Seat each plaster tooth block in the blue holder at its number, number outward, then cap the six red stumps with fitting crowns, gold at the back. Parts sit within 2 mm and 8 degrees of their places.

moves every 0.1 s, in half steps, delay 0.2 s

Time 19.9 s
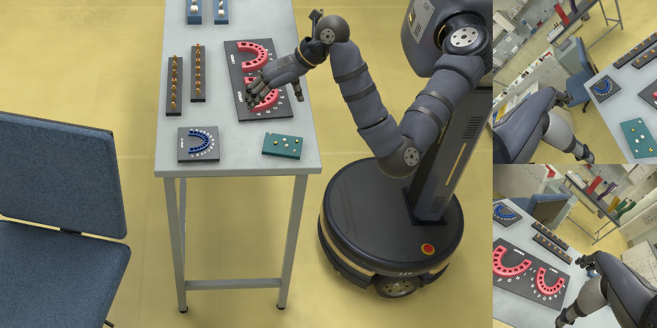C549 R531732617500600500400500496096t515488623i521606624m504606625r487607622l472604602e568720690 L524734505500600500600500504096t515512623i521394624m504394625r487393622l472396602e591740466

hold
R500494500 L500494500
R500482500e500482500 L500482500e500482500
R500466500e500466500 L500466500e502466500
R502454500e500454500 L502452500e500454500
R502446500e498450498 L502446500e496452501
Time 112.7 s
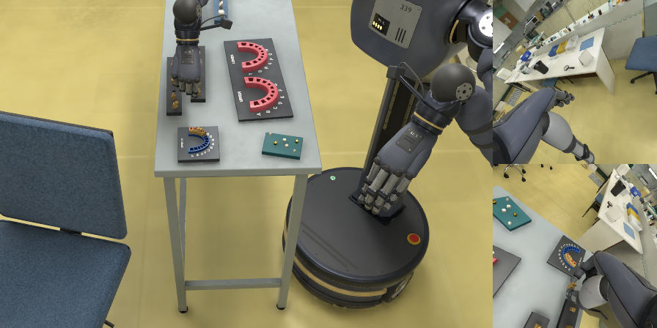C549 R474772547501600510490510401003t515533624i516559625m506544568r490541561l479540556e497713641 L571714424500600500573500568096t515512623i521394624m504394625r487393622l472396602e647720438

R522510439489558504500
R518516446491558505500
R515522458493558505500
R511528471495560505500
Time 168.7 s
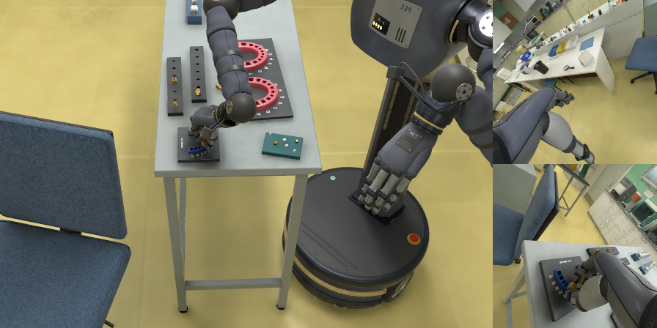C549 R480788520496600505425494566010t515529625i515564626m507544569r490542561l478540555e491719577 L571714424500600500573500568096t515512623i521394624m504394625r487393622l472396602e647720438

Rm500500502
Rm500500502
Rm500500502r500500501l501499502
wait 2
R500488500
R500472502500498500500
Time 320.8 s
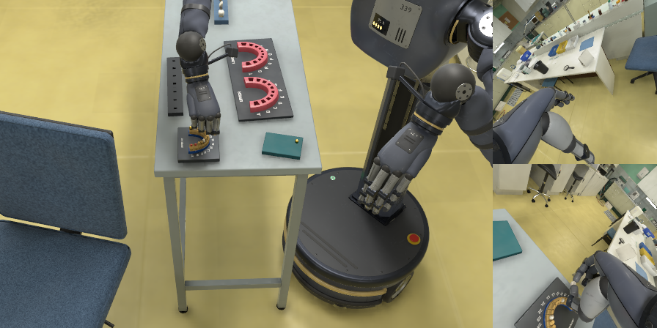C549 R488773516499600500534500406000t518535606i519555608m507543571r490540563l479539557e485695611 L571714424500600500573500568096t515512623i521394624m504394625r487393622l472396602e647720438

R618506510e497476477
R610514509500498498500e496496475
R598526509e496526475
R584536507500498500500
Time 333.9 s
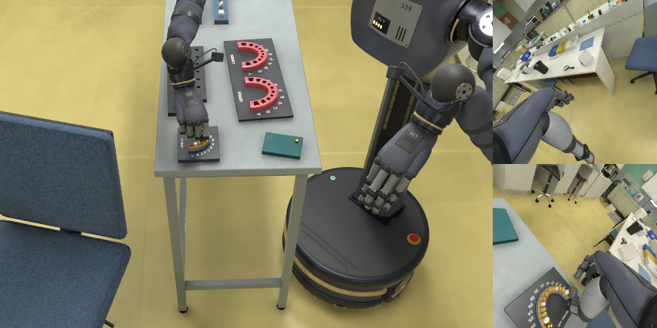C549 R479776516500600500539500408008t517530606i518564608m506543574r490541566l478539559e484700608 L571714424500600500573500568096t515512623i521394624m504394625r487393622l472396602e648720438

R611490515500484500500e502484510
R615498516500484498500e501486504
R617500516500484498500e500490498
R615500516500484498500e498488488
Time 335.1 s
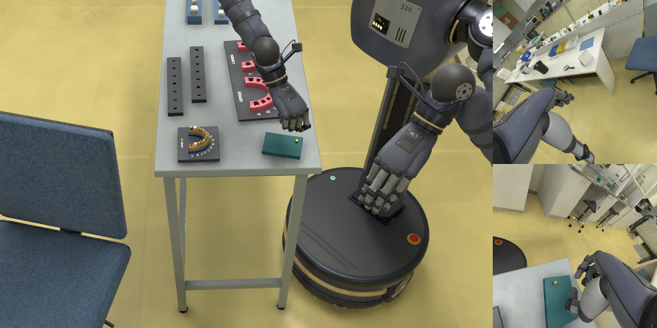C549 R541779525500600500570501428008t517530606i518564608m506543574r490541566l478539559e484695600 L571714424500600500573500568096t515512623i521394624m504394625r487393622l472396602e648720438

R508536501498486500500
R504528501498490500500
R500516500
R500506500500498500500
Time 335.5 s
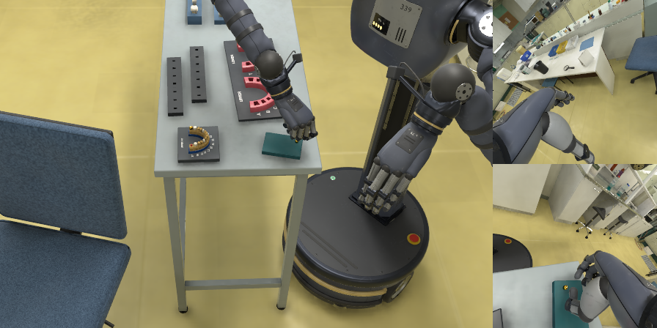C549 R544787525500600500576500435008t517530606i518564608m506543574r490541566l478539559e484699596 L571714424500600500573500568096t515512623i521394624m504394625r487393622l472396602e648720438

hold
hold
R500508500500496500500
R500518502500494500500
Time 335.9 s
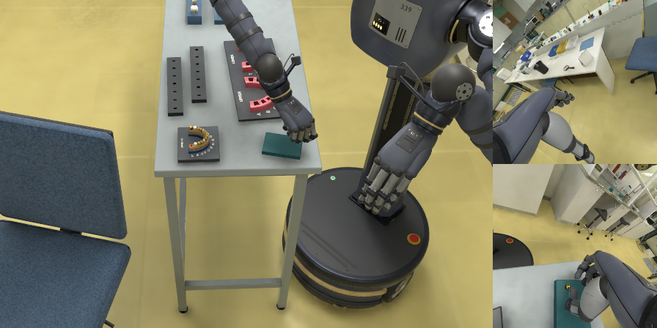C549 R544788525500600500577500437008t517530606i518564608m506543574r490541566l478539559e484700595 L571714424500600500573500568096t515512623i521394624m504394625r487393622l472396602e648720438

R500520502
R500518500500498500500
R500518500
R500516500
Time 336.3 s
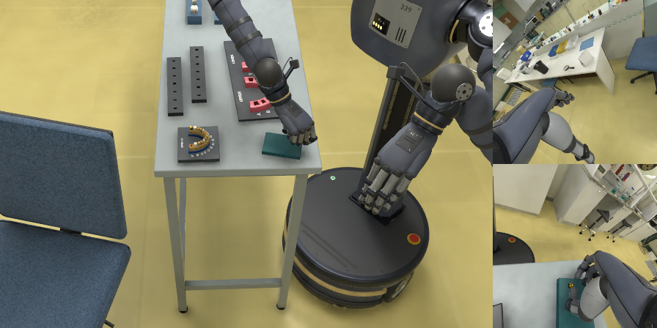C549 R544792525500600500579500439008t517530606i518564608m506543574r490541566l478539559e484702594 L571714424500600500573500568096t515512623i521394624m504394625r487393622l472396602e648720438

R500512500
R500508500e501500492
hold
hold
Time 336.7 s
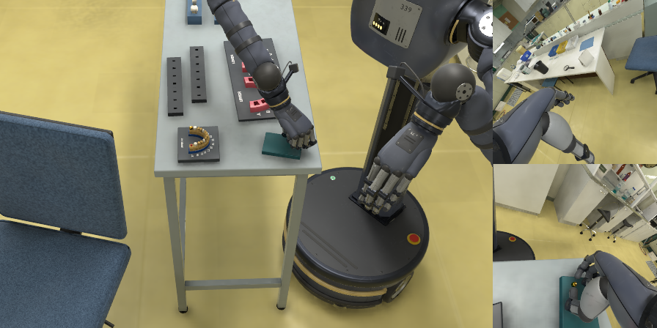C549 R544795525500600500579500439008t517530606i518564608m506543574r490541566l478539559e485704593 L571714424500600500573500568096t515512623i521394624m504394625r487393622l472396602e648720438

R500502502
hold
Rt500504500i500496500
Rt500505500
Ri500495500
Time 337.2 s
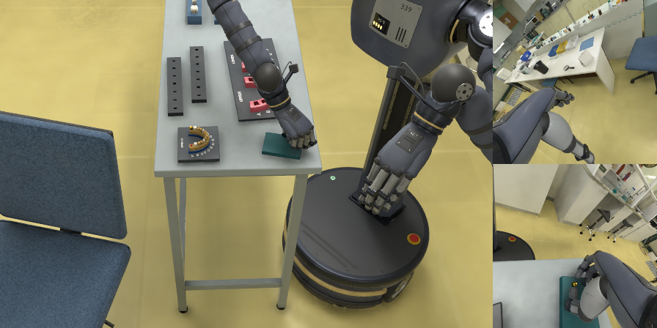C549 R544795525500600500579500439008t517530606i518564607m506543574r490541566l478539559e485704593 L571714424500600500573500568096t515512623i521394624m504394625r487393622l472396602e648720438

Ri500496500
R498500502i500496501
Rt500501500i500496500
Rt500502500i501495500
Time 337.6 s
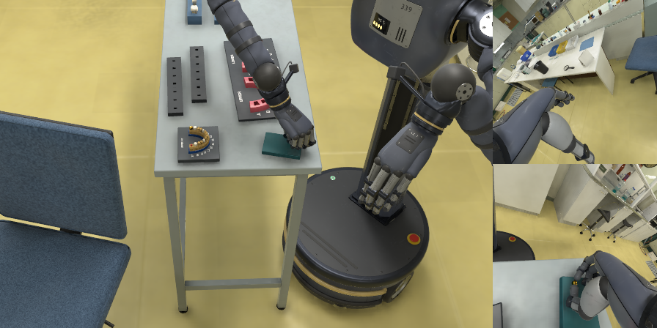C549 R544795525500600500579500439001t517535606i518559607m506543574r490541566l478539559e485704593 L571714424500600500573500568096t515512623i521394624m504394625r487393622l472396602e648720438

Rt500503500i501495500
Rt500499499i500499499
Rt500501498i500498498m500500498r500500498l500500498
Rm500500497r500500497
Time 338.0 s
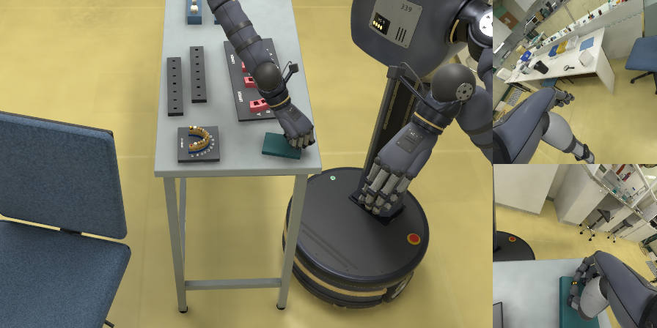C549 R544794525500600500579500439000t517536607i519556608m506543574r490541566l478539559e485704593 L571714424500600500573500568096t515512623i521394624m504394625r487393622l472396602e648720438

Rt500503499m500500497l501500497
Ri500498500m500500497r500500497
Rt501502500m500500497l500501498
Rr500501498l500501498
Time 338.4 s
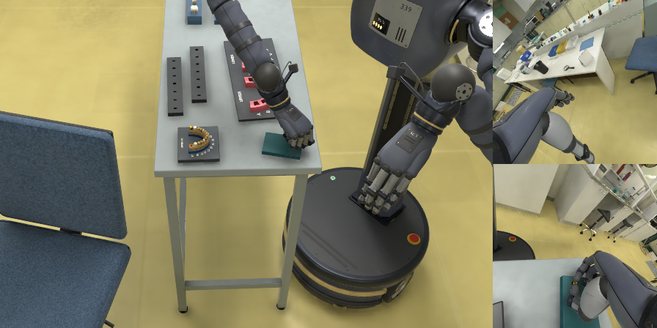C549 R543795525500600500579500439000t517536605i519556607m506543571r490541563l479539557e485704593 L571714424500600500573500568096t515512623i521394624m504394625r487393622l472396602e648720438

hold
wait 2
R500500500
R500496500t500501500l500499501
R500492500i500499500m500500501r500500501
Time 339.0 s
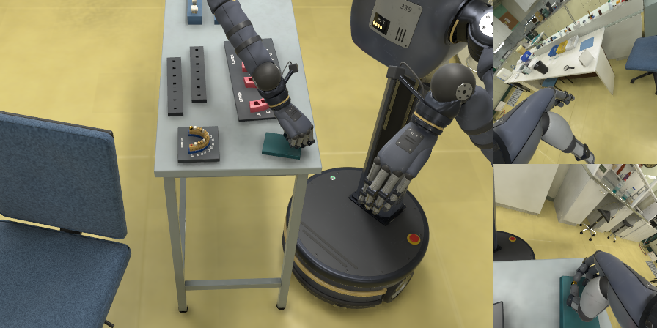C549 R543795525500600500579500439000t518536606i519556608m506543568r490541561l479540555e485704593 L571714424500600500573500568096t515512623i521394624m504394625r487393622l472396602e648720438

R500484500
R500474500500504500500m500500502l501500501
R498460500500510500500r500500501
R492450499500518500500
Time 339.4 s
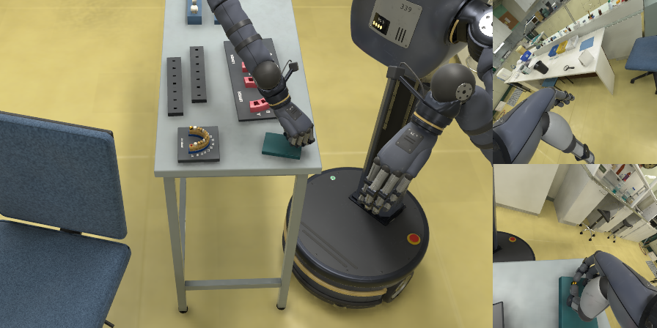C549 R543793525500600500579500439000t518535606i519556608m506543569r490541561l478540556e484703593 L571714424500600500573500568096t515512623i521394624m504394625r487393622l472396602e648720438

R476440496500522500500l500500501
R458438496502522500500e500458540 Le500502500
R432444492500520500500e503464543
R409454488500520500500r500499501
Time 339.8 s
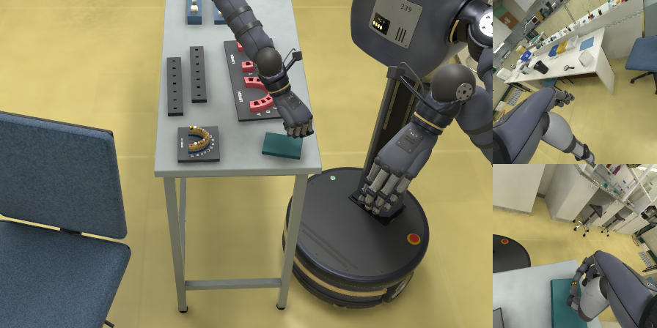C549 R541782525500600500572500430000t518536607i518556608m506543570r490541562l479540556e484697599 L571714424500600500573500568096t515512623i521394624m504394625r487393622l472396602e648720438

R391468483500522500500
R383482484500522500500
R379494483500522500500
R379500481502522500500e501506508
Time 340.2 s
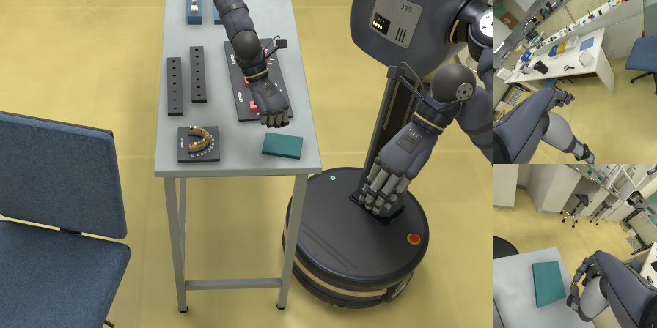C549 R523772522500600500560500420000t518536607i518556608m506543570r491540563l479540557e485692609 L571714424500600500573500568096t515512623i521394624m504394625r487393622l472396602e648720438

R385502482502522500500e499506494
R393500484500520500500e499506494
R403506487500520502500e497510491
R413510489500522502500e498510488
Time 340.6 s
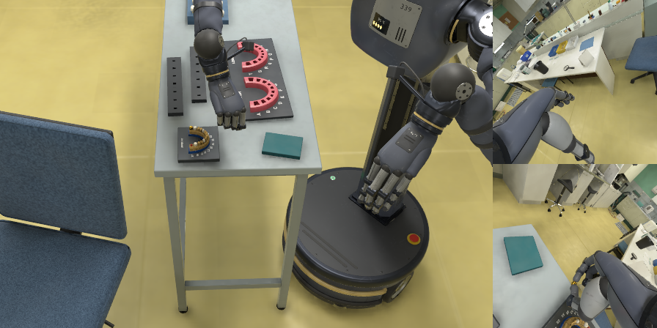C549 R497771518500600500545500411000t518536607i518556608m506543570r491540563l479540557e485694612 L571714424500600500573500568096t515512623i521394624m504394625r487393622l472396602e648720438

R427520491500522500500e498510486
R441530491500522502500
R458536494500522502500
R476540496500520502500
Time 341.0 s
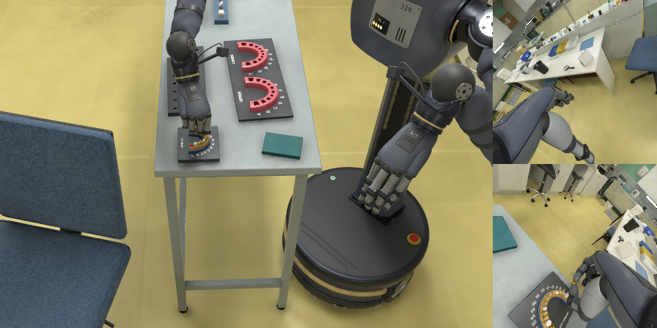C549 R476775516501600500529500404000t518536607i518556608m506543570r491540563l479540557e484697608 L571714424500600500573500568096t515512623i521394624m504394625r487393622l472396602e647720438

R490538500500516502500
R496530499500510502500
R500516500
R502506500
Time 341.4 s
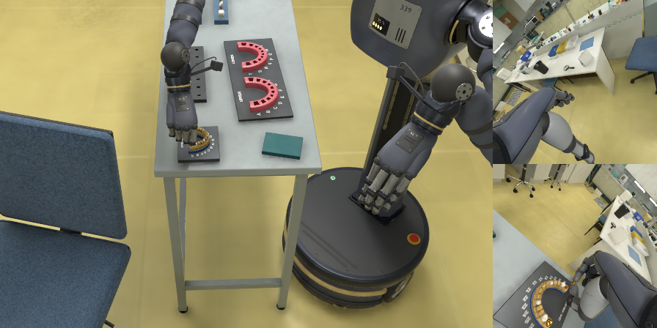C549 R471782515500600500517500401000t518536607i518556608m506543570r491540563l479540557e484700607 L571714424500600500573500568096t515512623i521394624m504394625r487393622l472396602e647720438

R500500500
hold
hold
R500504500
R498510500
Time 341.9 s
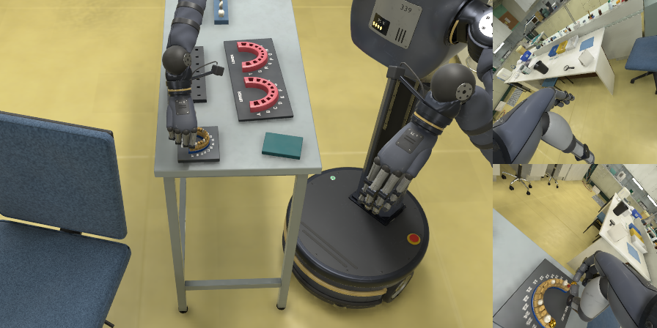C549 R471784515500600500515500401000t518536607i518556608m506543570r491540563l479540557e484700606 L571714424500600500573500568096t515512623i521394624m504394625r487393622l472396602e647720438

R498512500
R500510500
hold
hold
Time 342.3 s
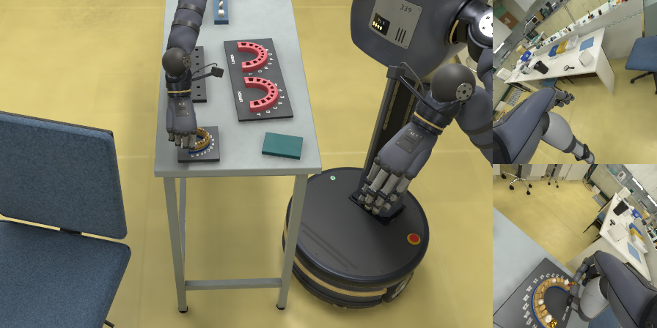C549 R471786515500600500515500401000t518536607i518556608m506543570r491540563l479540557e484702606 L571714424500600500573500568096t515512623i521394624m504394625r487393622l472396602e647720438

hold
R502500500
R502502500
R500504502
R500506502
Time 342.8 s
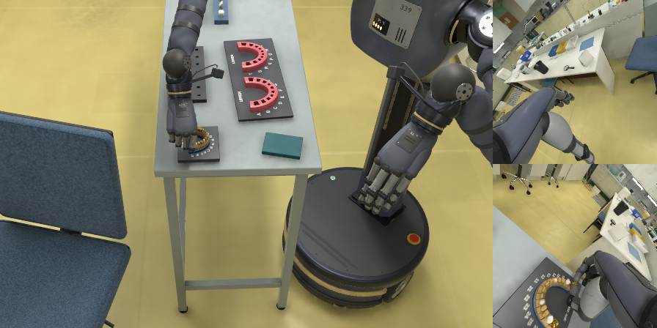C549 R471787515500600500515500401000t518536607i518556608m506543570r491540563l479540557e484702606 L571714424500600500573500568096t515512623i521394624m504394625r487393622l472396602e647720438

R500506500
hold
R500502500
hold
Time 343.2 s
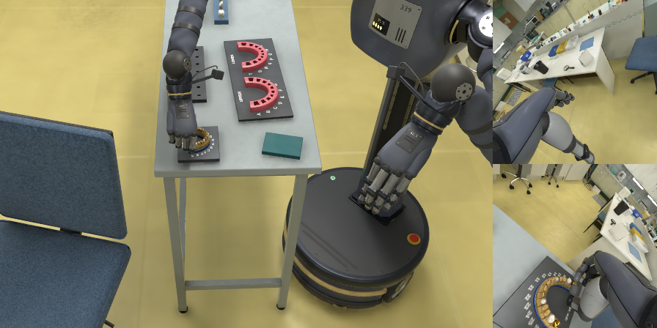C549 R471788515500600500515500401000t518536607i518556608m506543570r491540563l479540557e484703606 L571714424500600500573500568096t515512623i521394624m504394625r487393622l472396602e647720438

hold
hold
Rt500501500i500499500
Rt500499500i500499500
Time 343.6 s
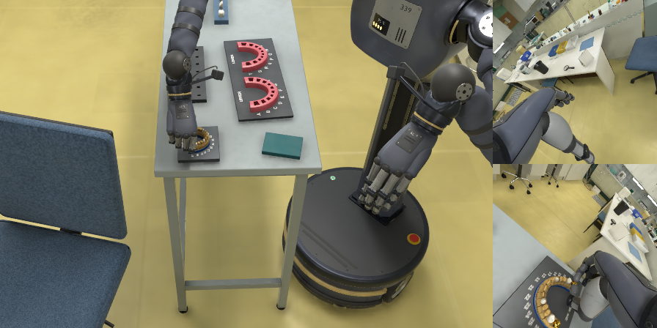C549 R471788515500600500515500401000t518536607i518556608m506543570r491540563l479540557e484703605 L571714424500600500573500568096t515512623i521394624m504394625r487393622l472396602e647720438

Rt500498500i500502500
Rt500497501i500503500
Rt500496500i499504499
Rt500498500i499504500m500500501r500500501l500500501
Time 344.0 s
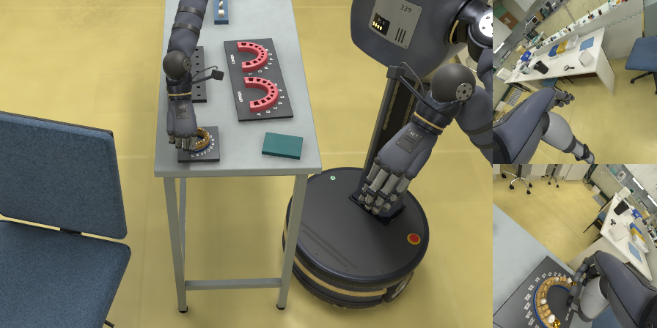C549 R471788515500600500515500401001t517534607i518557608m506543570r491540563l479540557e484703605 L571714424500600500573500568096t515512623i521394624m504394625r487393622l472396602e647720438

Rm500500502r500500502
Rm500500502l500500502
Rm500500502
Rm500500502r500500501
Ri500500499
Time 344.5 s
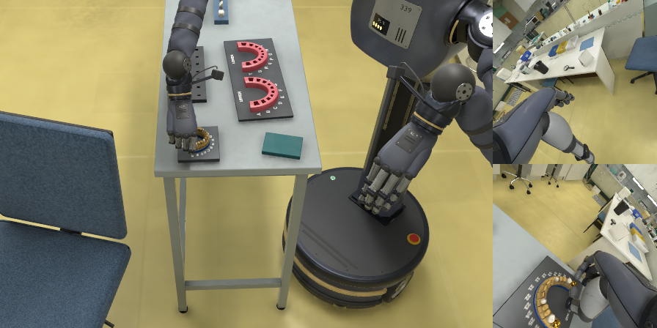C549 R471788515500600500515500401006t517532607i518562608m506543573r491540565l479540559e484703605 L571714424500600500573500568096t515512623i521394624m504394625r487393622l472396602e647720438

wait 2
R502486500t499492500i499508500
R500472500t499485500i498516500
R500456500t497487500e499474508
R500444500t499492500e500466512
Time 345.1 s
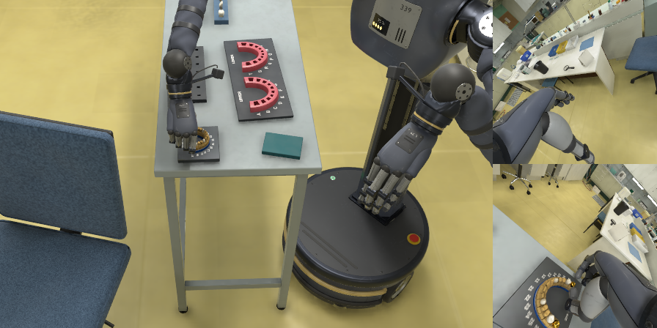C549 R471785515500600500515500401017t517524607i517570608m506543574r491540566l479540559e484701606 L571714424500600500573500568096t515512623i521394624m504394625r487393622l472396602e647720438

R500432502e501466518
R499426504e503462519
R500428512e504466525
R501436518500500498500e507472533
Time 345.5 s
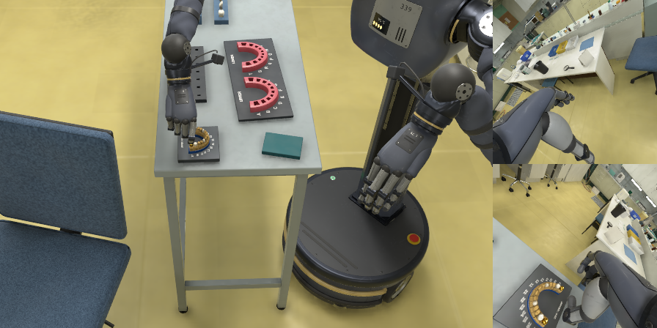C549 R471774515499600500515500401029t516517607i516578608m506543574r491540566l479540559e484696609 L571714424500600500573500568096t515512623i521394624m504394625r487393622l472396602e648720438

R499458532
R498482540
R500496528
R500500510
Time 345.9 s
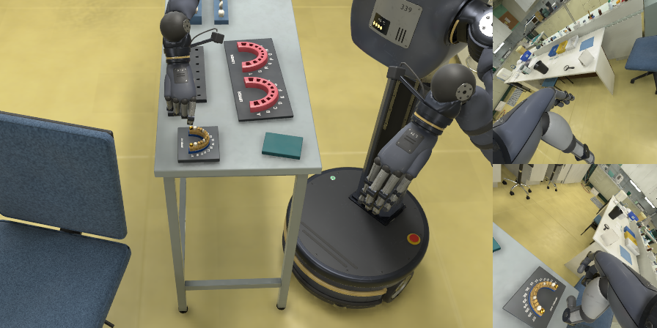C549 R471762521500600500515500401029t516516607i516578608m506543574r491540566l479540559e486690615 L571714424500600500573500568096t515512623i521394624m504394625r487393622l472396602e648720438

hold
hold
R500500500
hold
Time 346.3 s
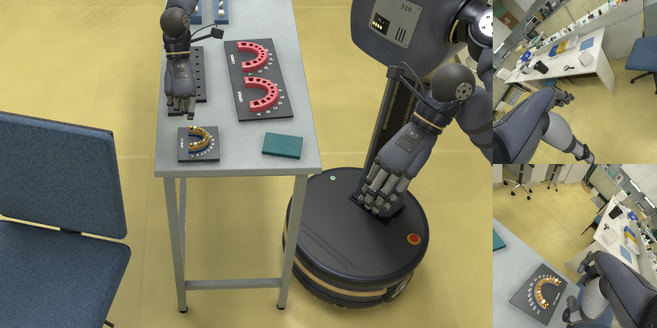C549 R471762523500600500515500401029t516516607i516578608m506543574r491540566l479540559e486690619 L571714424500600500573500568096t515512623i521394624m504394625r487393622l472396602e647720438

hold
R498500502
hold
hold
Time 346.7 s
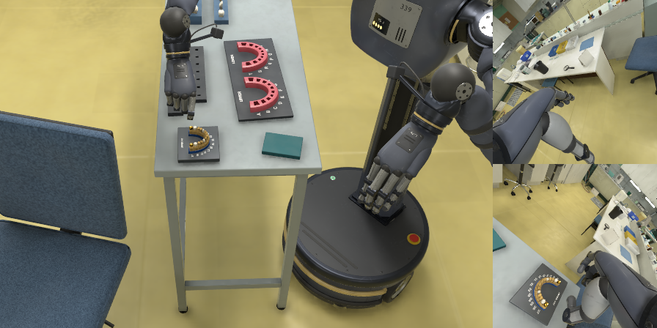C549 R471762523500600500515500401029t516516607i516578608m506543574r491540566l479540559e486690619 L571714425500600500573500568096t515512623i521394624m504394625r487393622l472396602e647720438

hold
hold
hold
hold
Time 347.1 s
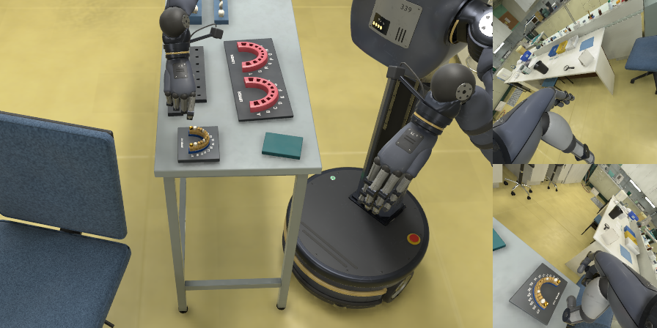C549 R471762523500600500515500401029t516516607i516578608m506543574r491540566l479540559e486690619 L571714424500600500573500568096t515512623i521394624m504394625r487393622l472396602e647720438

hold
hold
hold
hold
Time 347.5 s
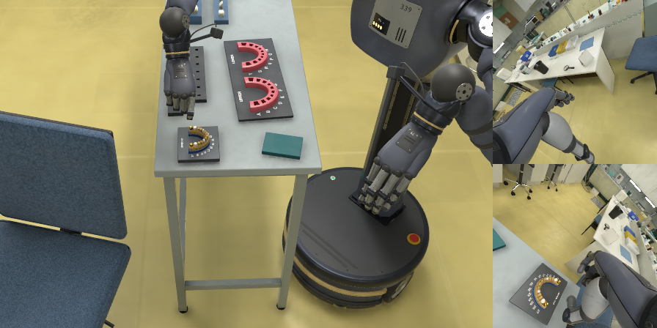C549 R471762523500600500515500401029t516516607i516578608m506543574r491540566l479540559e486690619 L571714424500600500573500568096t515512623i521394624m504394625r487393622l472396602e647720438

done
